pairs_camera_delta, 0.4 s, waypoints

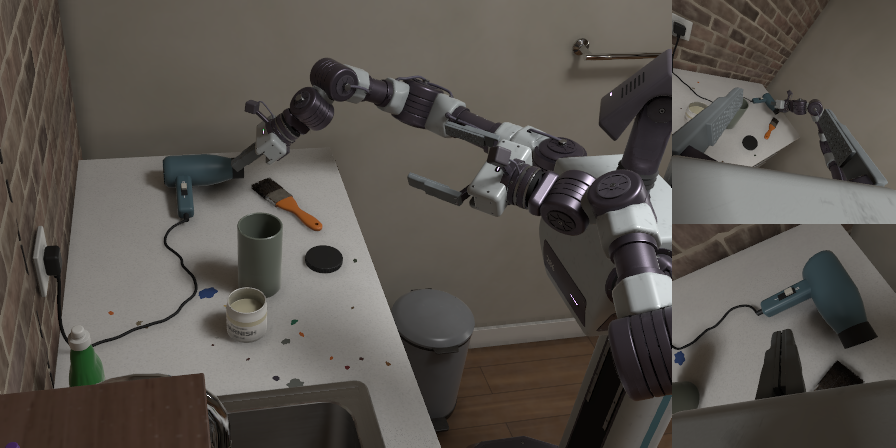R -227 -122 1697, -78 52 35, -6 -61 79, 0. L 155 -108 1219, -80 -34 49, 56 -73 39, 104. Camera 1951, 6 -80 -60

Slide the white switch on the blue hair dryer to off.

R: position x=-64 y=-1 z=+1 rotation rx=-1.4 ry=+8.8 rz=+8.9 | L: position x=+0 y=+0 z=+0 rotation rx=+0.0 ry=+0.0 rz=+0.1
